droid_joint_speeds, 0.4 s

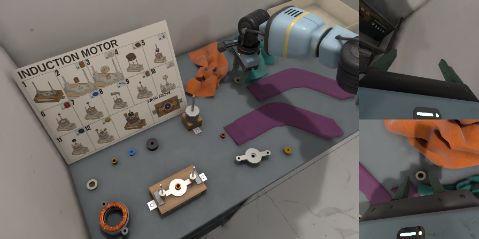R joints 65 93 -62 54 -73 73 -68, 280 -804 862, 1 0 -100, 45 -89 0, 48. L joints -36 7 -8 127 -1 -25 0, 172 196 652, 63 -16 -76, 18 98 -6, 110. Torso joints 416. Base. Camera 400 -170 1507, 8 -54 -84, -99 -15 0

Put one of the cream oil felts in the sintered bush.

[-0.04, -0.04, -0.04, -0.08, 0.05, -0.06, -0.07, 0.57, 0.00, 0.00, 0.00, 0.00, 0.00, 0.00, 0.00, 0.00, 0.000, 0.000, 0.000, 0.000]
